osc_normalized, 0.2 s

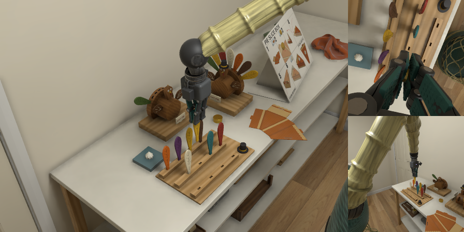R 663 -166 223, -1 -4 -100, -98 19 0, 4. Base. Camera 201 707 966, 43 -68 -60, -86 -51 -4

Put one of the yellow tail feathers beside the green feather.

[0.188, -0.023, 0.205, -0.091, 0.009, 0.000, 1.00, 0.000, 0.000, 0.000]
